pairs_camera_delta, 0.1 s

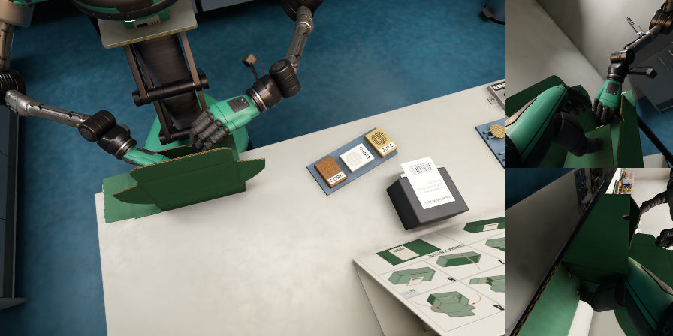R -220 69 736, 15 96 25, 98 -17 4, 0, tips 15 38 124, 20 51 125, 4 50 124, -13 48 122, -27 49 109. L -104 -67 682, -49 65 59, 70 -12 71, 56, tips 14 -12 124, 21 -83 125, 4 -83 125, -13 -83 122, -27 -85 109. Base. Camera 1565, -2 -40 -92

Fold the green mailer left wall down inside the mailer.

R: position x=-1 y=+7 z=+10 rotation rx=+0.4 ry=-0.6 rz=+0.5 thumb thumb_x=+2 thumb_y=+21 thumb_z=-9 index index_x=-1 index_y=-11 index_z=-5 middle middle_x=+0 middle_y=-3 middle_z=-2 ring ring_x=+0 ring_y=-3 ring_z=-2 little little_x=+0 little_y=-1 little_z=-1 | L: position x=+2 y=+3 z=+3 grip=-1 thumb thumb_x=+1 thumb_y=-2 thumb_z=+0 index index_x=+0 index_y=+0 index_z=+0 middle middle_x=+0 middle_y=+0 middle_z=+0 ring ring_x=+0 ring_y=-1 ring_z=+0 | base forward=+0 left=+0 turn_left=+0.0
